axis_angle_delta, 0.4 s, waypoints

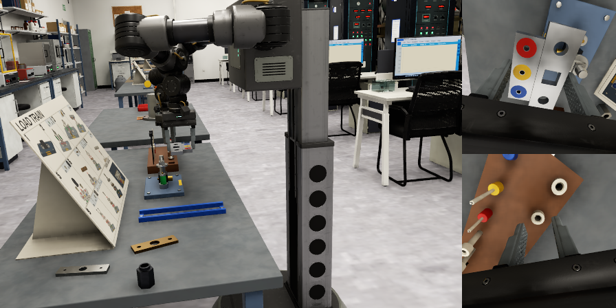R 376 -428 834, 0 0 -100, -69 -72 0, 36. L 333 0 905, 1 0 -100, 100 2 1, 72. Base. Camera 351 1436 1242, -13 -96 -25, -99 14 -5

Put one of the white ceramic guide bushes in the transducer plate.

right position: 0.2 0.0 -2.6; rotation: 0.87 0.48 -0.09 0.5
left position: 3.6 0.3 -0.2; rotation: -0.18 0.37 0.91 1.1; gripper: 6.2
base: 0.0 0.0 0.0
